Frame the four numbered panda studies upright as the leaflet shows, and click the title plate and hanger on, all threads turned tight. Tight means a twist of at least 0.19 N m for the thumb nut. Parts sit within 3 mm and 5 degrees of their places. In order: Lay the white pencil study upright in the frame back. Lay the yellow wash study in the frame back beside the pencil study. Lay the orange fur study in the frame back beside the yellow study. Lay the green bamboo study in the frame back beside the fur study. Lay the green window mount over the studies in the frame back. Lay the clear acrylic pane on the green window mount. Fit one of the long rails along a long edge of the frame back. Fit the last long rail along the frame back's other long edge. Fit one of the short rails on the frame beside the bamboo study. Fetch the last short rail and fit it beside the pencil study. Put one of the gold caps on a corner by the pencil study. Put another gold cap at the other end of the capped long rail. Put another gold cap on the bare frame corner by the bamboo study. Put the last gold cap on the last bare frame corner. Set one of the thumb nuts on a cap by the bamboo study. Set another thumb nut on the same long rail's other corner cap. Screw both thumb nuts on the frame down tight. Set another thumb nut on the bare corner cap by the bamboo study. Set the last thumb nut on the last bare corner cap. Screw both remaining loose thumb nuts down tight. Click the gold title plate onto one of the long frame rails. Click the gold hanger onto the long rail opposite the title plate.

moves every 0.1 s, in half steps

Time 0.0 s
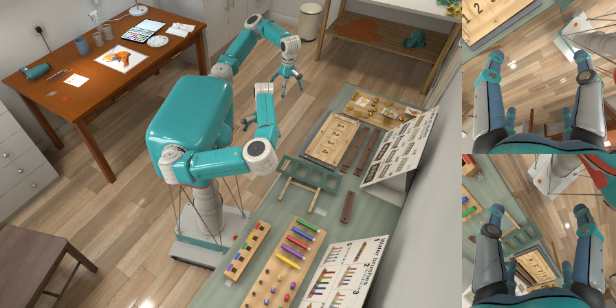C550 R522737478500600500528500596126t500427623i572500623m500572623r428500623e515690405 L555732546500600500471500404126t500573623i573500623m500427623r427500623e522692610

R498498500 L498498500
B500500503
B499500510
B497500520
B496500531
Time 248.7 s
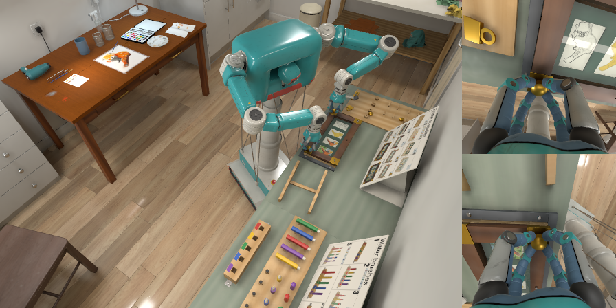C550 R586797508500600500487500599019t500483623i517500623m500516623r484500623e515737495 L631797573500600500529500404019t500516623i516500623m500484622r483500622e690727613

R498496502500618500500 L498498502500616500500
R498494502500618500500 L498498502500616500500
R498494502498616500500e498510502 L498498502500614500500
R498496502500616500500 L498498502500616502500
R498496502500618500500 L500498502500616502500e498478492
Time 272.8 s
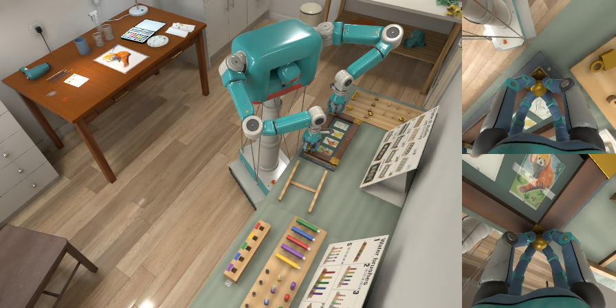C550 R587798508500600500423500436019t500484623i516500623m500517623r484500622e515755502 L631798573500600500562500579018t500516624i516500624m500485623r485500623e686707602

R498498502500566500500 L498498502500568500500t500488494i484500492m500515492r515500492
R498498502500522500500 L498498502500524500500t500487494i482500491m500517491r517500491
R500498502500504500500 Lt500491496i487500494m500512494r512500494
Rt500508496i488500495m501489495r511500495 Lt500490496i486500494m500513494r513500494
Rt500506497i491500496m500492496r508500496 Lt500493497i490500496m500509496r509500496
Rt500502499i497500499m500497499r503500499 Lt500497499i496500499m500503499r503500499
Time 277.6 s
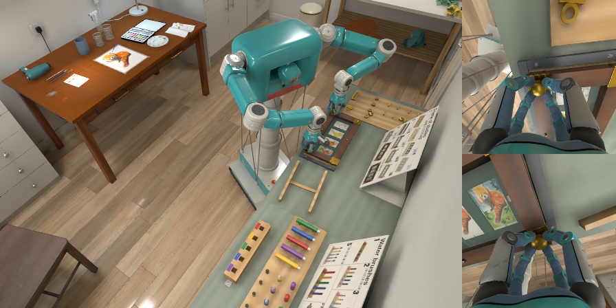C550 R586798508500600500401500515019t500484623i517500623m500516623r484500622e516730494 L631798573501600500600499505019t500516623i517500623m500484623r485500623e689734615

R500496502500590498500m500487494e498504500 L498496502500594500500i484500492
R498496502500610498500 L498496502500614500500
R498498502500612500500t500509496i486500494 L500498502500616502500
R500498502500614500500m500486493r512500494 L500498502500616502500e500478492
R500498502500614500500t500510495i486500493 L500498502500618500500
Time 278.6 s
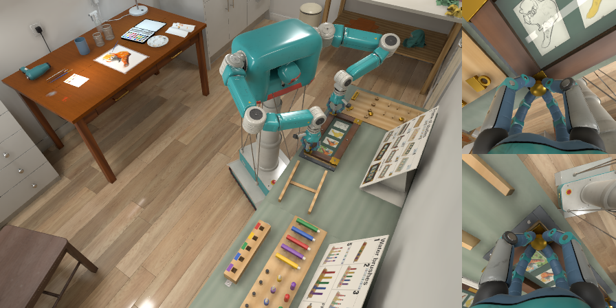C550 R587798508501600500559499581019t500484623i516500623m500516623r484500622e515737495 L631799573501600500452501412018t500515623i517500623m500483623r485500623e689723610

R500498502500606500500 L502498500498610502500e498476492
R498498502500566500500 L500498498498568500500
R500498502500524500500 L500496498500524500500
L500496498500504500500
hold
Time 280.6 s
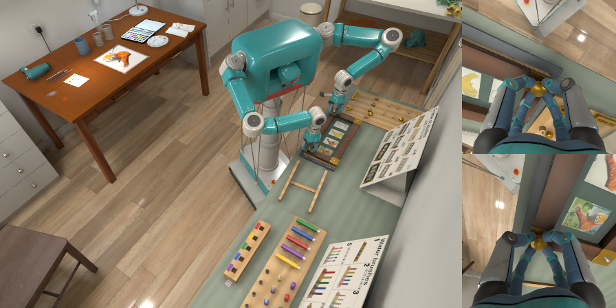C550 R587798508500600500543500410017t500485622i515500622m500516623r485500622e514747498 L632799573501600500446501584017t500514622i515500622m500484622r485500622e688713605

R500496502500566500500 L498496500500566502500e494482490
R500496502500564500500e500508504 L498496500500562502500
R498496502500540500500 L498496500500538500500
R500496502500516500500 L498496500500514500500
R500496502
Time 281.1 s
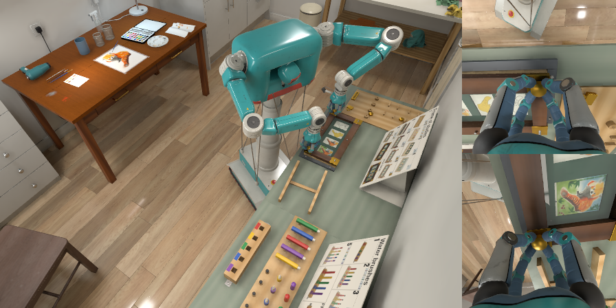C550 R586798508500600501505501400018t500485622i516500623m500516623r485500622e514749499 L632799573500600500484500599017t500514622i515500622m500484622r485500622e687710604

hold
Rt500519489i473499483m500471482r526499483 Lt500481489i474500484m500526483r527500482
Rt500507497i490500496m500489496r510500496 Lt500493497i490500496m500510496r510500496
Rt500499500i501500500m500501500r499500500 Lt500501500i501500500m500499500r499500500
Rt500498500i502500500m500502500r498500500 Lt500502500i502500500m500498500r498500500
Rt500497499i503500499m500502499r498500499 L498498502500502500500t500503499i503500499m500497499r498500499
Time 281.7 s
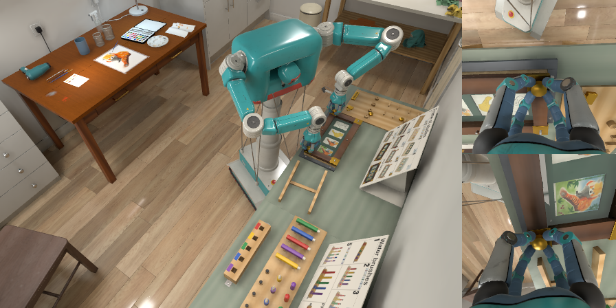C550 R587798508500600501503501400023t500483623i518500623m500519624r482500623e514749499 L632799573500600500485500599021t500517623i517500623m500482623r482500624e687710603

Rt500496499i503500499m500503499r497500499 L498498502t500503499i504500499m500497499r497500499
Rt500494500i506500500m500506499r494500500 Lt500507500i506500500m500493500r493500499
Rt500495501m500505500 Li505500501m500495501r493500500
Li504500501r496500501
hold
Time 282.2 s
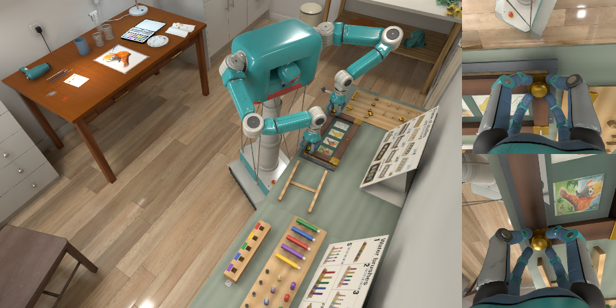C550 R587798508500600501503501400034t500477623i524500623m500524623r476500623e514749499 L631799573500600500485500599034t500524623i523500622m500476623r476500623e687710603

Rt500499500
hold
Lm500499500
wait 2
R498488502t500498500i502500500m500501500r498500500 L500486500t500502500i502500500m500498500r498500499
R498476500498498500500 L500474500500498500500
R494462498498492500500m500501500 L504464500500490500500r499500500
R484456498500482500500i499500500m500499500r501500500 L512460500498478500500t500497500i497500500m500503500r503500500
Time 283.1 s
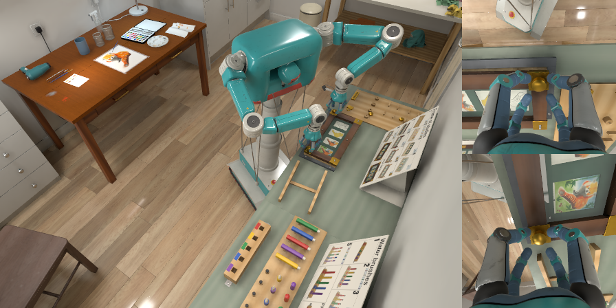C550 R586794507500600500505500400038t500474623i526500623m500526623r474500623e514747498 L632794573500600500482500598039t500526623i526500623m500474623r474500623e687707605

R466462492500458500500t500506498i491500497m500491497r508500497 L526472498498452500500t500494498i491500497m500509497r509500497
R450472486500436500500t500502500i499500500m500499500r501500500 L538486496500430500500t500498500i498500500m500502500r502500500
R440480483502424500500t500507498i489500496m500489496r510500497 L546494494502418500500t500494498i491500497m500510497r510500497
R436482481502416500500t500498501i503500501m500504501r497500501 L550498494500412498500t500485494i480500490m500521490r521500490
R434482481500414500500 L550498494500410498500t500498499i497500499m500504499r503500499e506496534
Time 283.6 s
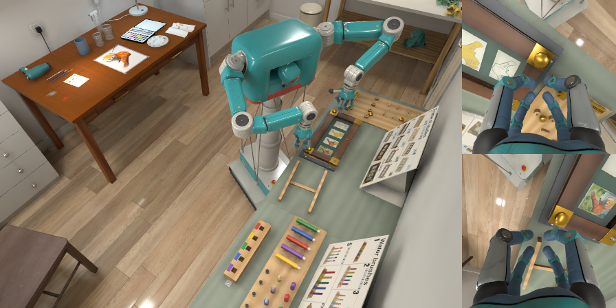C550 R573787503501600500560500420026t500479622i519500621m500518621r480500621e501741493 L642791571500600500426500568017t500516620i514500619m500486619r487500619e690705616

R434482483500414500500r495500502 L550498494500410500500t500506503i509500504m500491504r491500504e504494532
R434484481500414502500i503500501m500503501 L548498494500412500500r486500506e504498530
R434482481500414502500 L550500494500412500500e504500528
R434482481500414502500 L550500496500412500500
R434484481500416500500 L548498496500412498500
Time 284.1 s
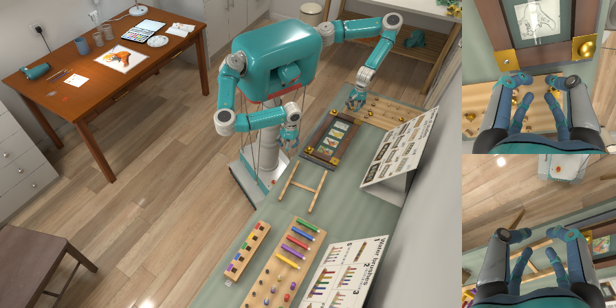C550 R555783498500600500599500490036t500475623i524500623m500525623r475500623e482734491 L657791569500600500401500489031t500522623i522500623m500478623r478500623e691704625

R434484481502416500500 L548498496500412498500
R436482481500414500500 L550498494500412498500
R436482481500412502500 L550498494500410500500
R434482483500414502500 L550498494500412500500e500496512
R434482481500414500500 L550498494500410500500e498494504
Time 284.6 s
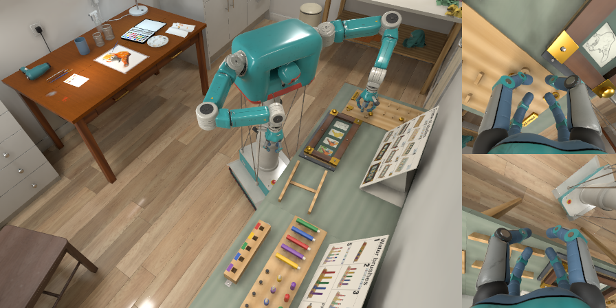C550 R537779493500600500576500565036t500475623i524500623m500525623r475500623e464726494 L670791568500600500443500418031t500522623i522500623m500478623r478500623e692704629

R434482481500414500500 L550498494500410498500
R434482481502414502500 L550498494500412498500
R436482481502414502500 L550498494500412500500
R434482481500414500500 L550498494500410500500
R432484483500414500500 L550498496500410498500
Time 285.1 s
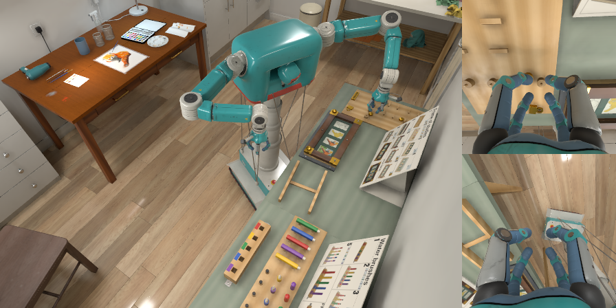C550 R521775488500600500513500599036t500475623i524500623m500525623r475500623e447718502 L683791566500600500516500401031t500522623i522500623m500478623r478500623e692705631

R434484481500414500500 L550498496500412498500
R440484483500418500500 L550500494500412500500e500500496
R454486488500438500500 L550500494500412500500e500500490
R468490492500460502500 L548498494500412498500e500502490
R484494496500478502500 L548498494500412498500e500504490
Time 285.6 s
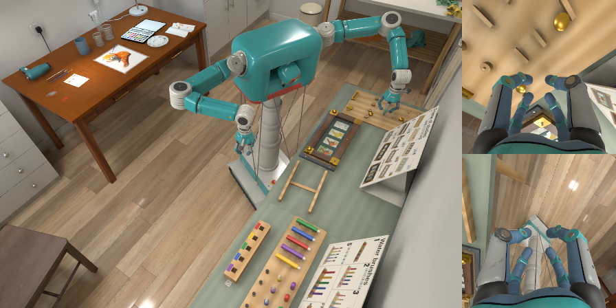C550 R505771483500600500445500583036t500475623i524500623m500525623r475500623e438711510 L698791564500600500589500454031t500522623i522500623m500478623r478500623e692705629

L550498494500412498500e500504488
L550498494500410500500
L550498496500410500500
L550498496500412498500
L550498494500412498500
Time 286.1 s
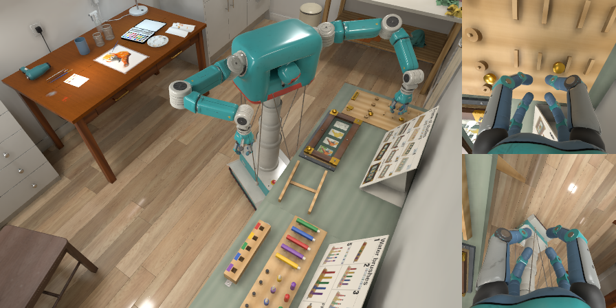C550 R504771483500600500442500582036t500475623i524500623m500525623r475500623e437711510 L712791562500600500593500537031t500522623i522500623m500478623r478500623e692707626

L548498494500416500500
L542498496500424500500
L530498498500446498500
L516500498500468498500
L506502500500486500500
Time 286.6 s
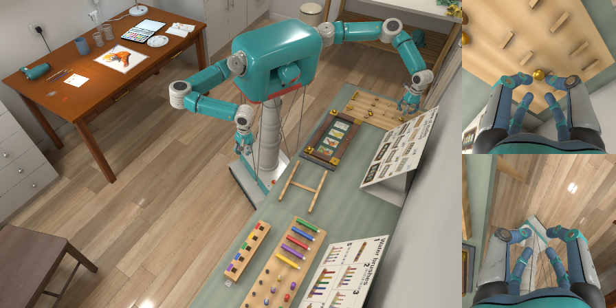C550 R504771483500600500442500582036t500475623i524500623m500525623r475500623e437711510 L721792561500600500558500581031t500522623i522500623m500478623r478500623e692710621

hold
L500500502
hold
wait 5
R498500500
hold
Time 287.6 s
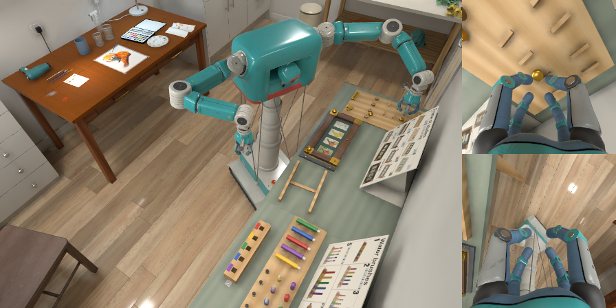C550 R504771483500600500442500582036t500475623i524500623m500525623r475500623e437711510 L722793561500600500555500583031t500522623i522500623m500478623r478500623e692710621

hold
R500496502
L498500500
L498510500
L498522500
L498532500498500500500
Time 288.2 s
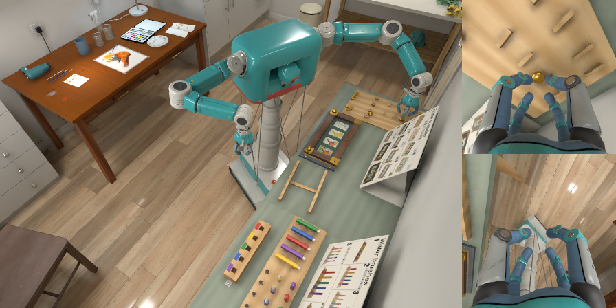C550 R504771483500600500442500582036t500475623i524500623m500525623r475500623e437711510 L722796561500600500555500583031t500522623i522500623m500478623r478500623e692712620

L498536500
L498530500e498512486
L498520500
L500512500
L498510502
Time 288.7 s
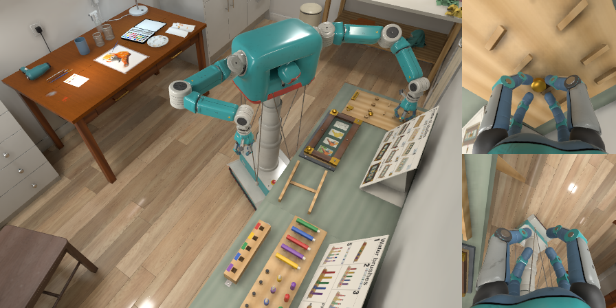C550 R504771483500600500442500582036t500475623i524500623m500525623r475500623e437711510 L722803561500600499555501584031t500522623i522500623m500478623r478500623e691715618

hold
hold
Lt500496500i497500500m500504500r503500500
Lt500495500i496500500m500505500r504500500
Lt500495500i496500500m500505500
Lt500495500i495500500m500505500r504500500
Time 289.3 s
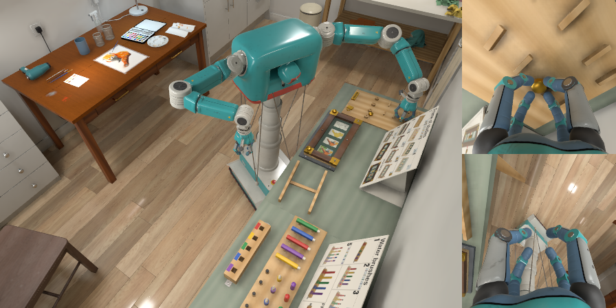C550 R504771483500600500442500582036t500475623i524500623m500525623r475500623e437711510 L721804561500600499555501584024t500518623i520500623m500481623r480500623e691715618

Lt500495500i496500500m500505500r504500500
Lt500500499i495500500m500501500r504500500
Lt500501499i495500500r504500500
Lt500499499i499500500m500502499r501500500
Lt500494498i494500497m500509496r506500497
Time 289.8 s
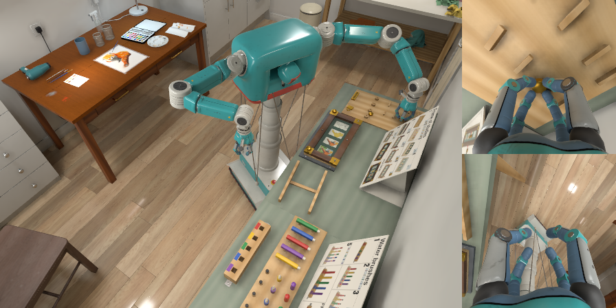C550 R504771483500600500442500582036t500475623i524500623m500525623r475500623e437711510 L721804561500600499555501584019t500516623i515500624m500483624r483500623e691715618

Lt500492497i492500495m500511495r508500495
Lt500494498m500509496r508500496
Li494500497
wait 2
L500498502
L500496502
L500488502
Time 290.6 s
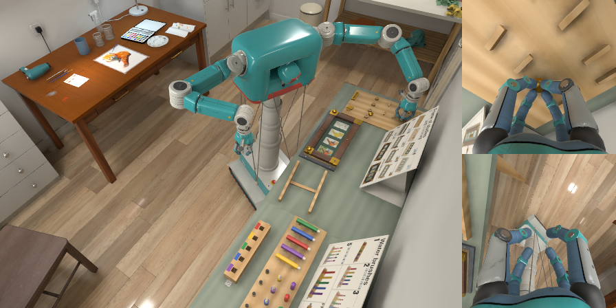C550 R504771483500600500442500582036t500475623i524500623m500525623r475500623e437711510 L721803561500600499555501583013t500512622i513500622m500486622r485500622e691715618

L500476502
L500460502t500495498i492500496m500509496r508500496
L498448500t500494497i491500495m500510495r509500495
L488446494500502500500i489500495m500512494r511500495
L472452488500504500500t500493496i488500494m500513493r512500494
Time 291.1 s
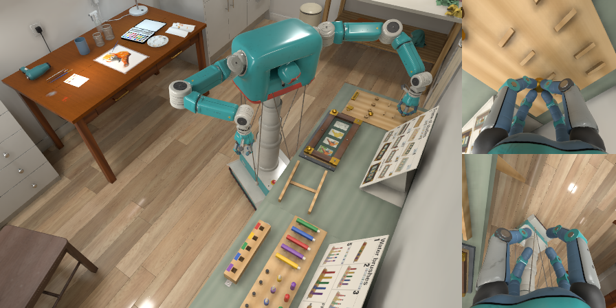C550 R504771483500600500442500582036t500475623i524500623m500525623r475500623e437711510 L720793560500600499556501583012t500512622i513500622m500487622r485500622e692710620

L444468475500506500500t500492495i487500493m500514492r513500493
L420486465500508500500t500491495i486500492m500515492r514500493
L408494459500512500500
L404496457500512500500
L404496453500512502500
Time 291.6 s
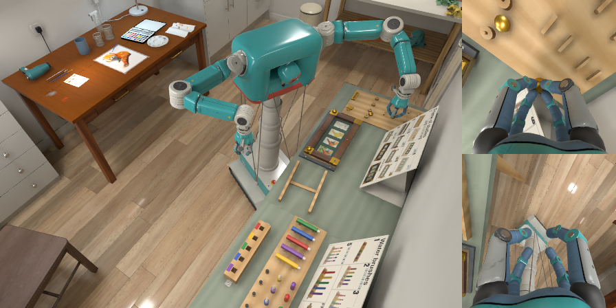C550 R504771483500600500442500582036t500475623i524500623m500525623r475500623e437711510 L702789552500600500562500579012t500512622i513500622m500487623r486500622e690706617

L406498449500512502500e487494448
L413498441500510500500
L415496437500510500500
L417496433498512500500
L419498433498512500500
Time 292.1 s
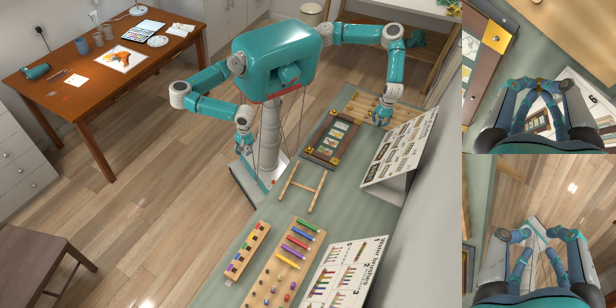C550 R504771483500600500442500582036t500475623i524500623m500525623r475500623e437711510 L675789534500600499571500571012t500512622i513500622m500487623r486500622e685706600

L419498433500512500500
L417496431500512500500
L417496431500512500500
L419498433500512500500
L417498433498512500500
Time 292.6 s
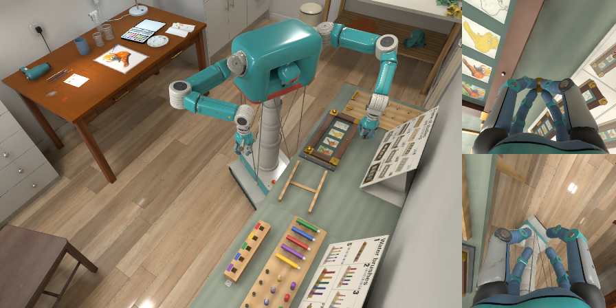C550 R504771483500600500442500582036t500475623i524500623m500525623r475500623e437711510 L652789515500600500578500562012t500512622i513500622m500487623r486500622e673710580

L419496433498512500500
L419496431498512500500
L419496431500512500500
L419496433500512500500
L417496433498512500500
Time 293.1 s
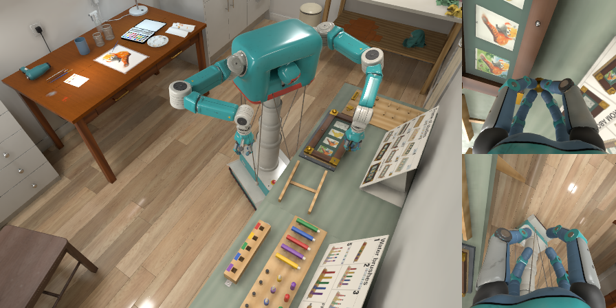C550 R504771483500600500442500582036t500475623i524500623m500525623r475500623e437711510 L629789496499600500585500553012t500512622i513500622m500487623r486500622e652715563

L423498435498510500500
L433502441498510498500
L452504460
L474506480498504500500
L490504492
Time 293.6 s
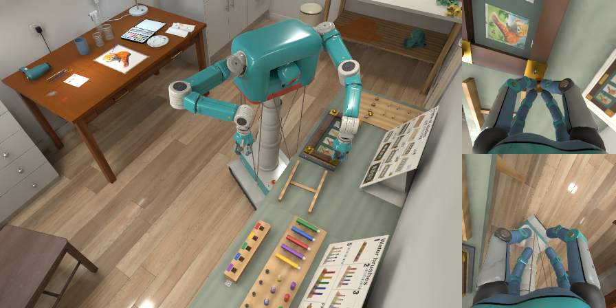C550 R504771482500600500442500582036t500475623i524500623m500525623r475500623e437711510 L614791484500600500589500546012t500512622i513500622m500487623r486500622e627723554

hold
hold
hold
hold
hold
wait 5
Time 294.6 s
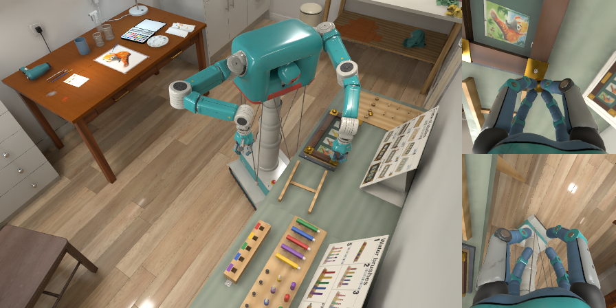C550 R504771483500600500442500582036t500475623i524500623m500525623r475500623e437711510 L613791483499600499589501546012t500512622i513500622m500487623r486500622e626724554

L500498506
L500500514502500500500
L500500520
L498502522
L498502516
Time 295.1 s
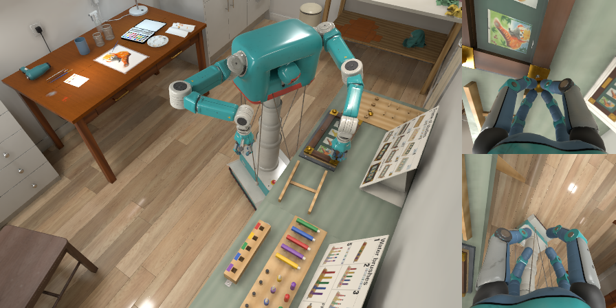C550 R504771483500600500442500582036t500475623i524500623m500525623r475500623e437711510 L613792487500600500589500546012t500512622i513500622m500487623r486500622e632722555

L498502508
L500502502
L500502502
L498502502
L500502502
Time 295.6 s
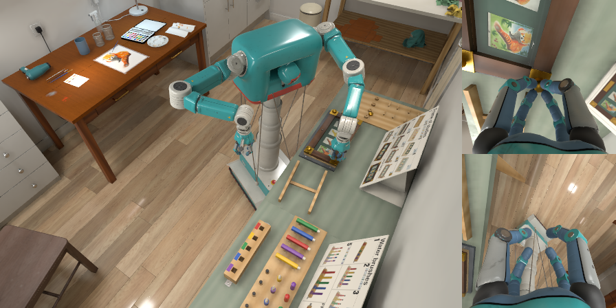C550 R504771483500600500442500582036t500475623i524500623m500525623r475500623e437711510 L613794488499600500589501546012t500512622i513500622m500487623r486500622e633722556

L500504502
L500506500
L500504500
L500506502t500498499i490500495m500509495r506500497
Lt500498499i489500494m500509494r506500496
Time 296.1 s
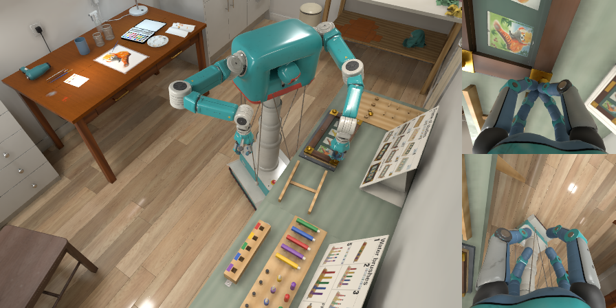C550 R504771483500600500442500582036t500475623i524500623m500525623r475500623e437711510 L613794487499600500589501546001t500506619i511500621m500492620r492500619e632723555

L502508502m500510494r507500496
hold
hold
L502506502
L502504500
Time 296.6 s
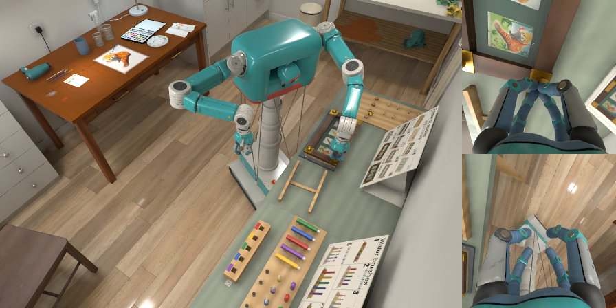C550 R504771483500600500442500582036t500475623i524500623m500525623r475500623e437711510 L613794487499600500589501546001t500506619i511500621m500492620r492500619e632723555

L502502500
L500502500
L498500500
hold
L496500500
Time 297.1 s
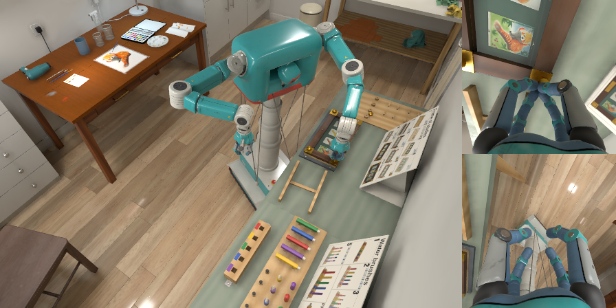C550 R504771483500600500442500582036t500475623i524500623m500525623r475500623e437711510 L613794487499600500589500546001t500506619i510500621m500492620r492500619e632723555

hold
L494500500500500500500
hold
hold
hold
L494498500
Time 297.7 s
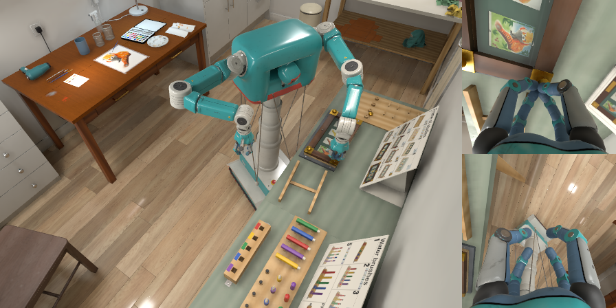C550 R504771483500600500442500582036t500475623i524500623m500525623r475500623e437711510 L613794487500600501589500546001t500506619i510500621m500492620r492500619e631723555

hold
L496498500
Lt500501501i494500497m500505497r502500500
Lt500503502i497500498m500501499r499500501
hold
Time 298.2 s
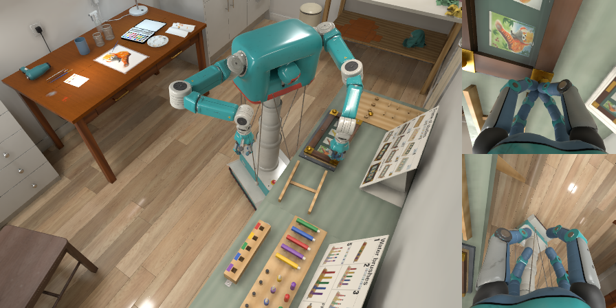C550 R504771483500600500442500582036t500475623i524500623m500525623r475500623e437711510 L612794487500600501589500546001t500506619i510500621m500492620r492500619e631723555

L498496500t500501502i496500499m500502499r500500501
L500494500t500500501i496500498m500504498r503500499
L502494502t500499500
L504492502t500504501i501500500m500498500r498500500
L504494500t500513502i511500502m500488502r489500502
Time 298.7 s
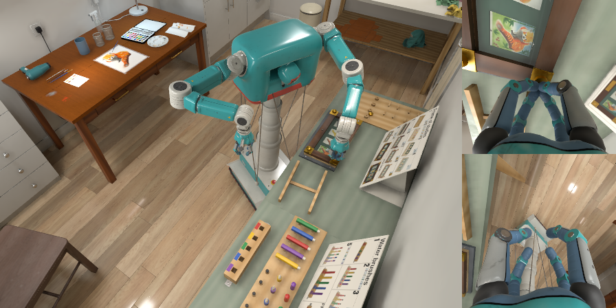C550 R504771483500600500442500582036t500475623i524500623m500525623r475500623e437711510 L613793487500600500589500546002t500508620i509500620m500493620r491500620e632723555

L504494500t500518503i517500503m500481503r483500503
L502496502t500514502m500483503
Li510500501
hold
Lr498500500
